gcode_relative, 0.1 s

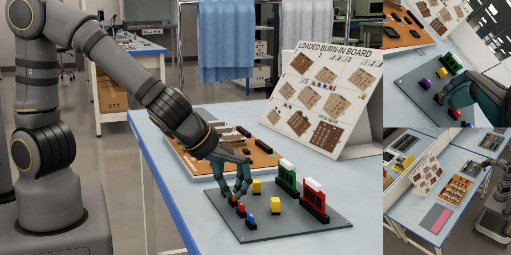R 411 -145 831, 7 0 -100, 100 0 7, 1, tips 13 33 104, 17 46 105, 4 46 105. Base. Camera 143 -912 1185, 23 94 -26, 97 -25 -3

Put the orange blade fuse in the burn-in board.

G91 G1 X0.0 Y0.0 Z0.0 A0.0 B0.0 C0.0 S0.0
